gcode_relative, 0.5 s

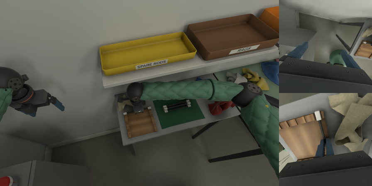R 740 172 26, -1 0 -100, 100 3 -1, 6. L 728 562 239, 0 0 -100, 0 -100 0, 110. Base. Camera 417 211 748, 52 -9 -85, -21 -98 -3

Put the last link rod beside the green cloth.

T1 G91 G1 X-0.2 Y-3.2 Z18.0 A0.0 B0.0 C0.0 S0.4
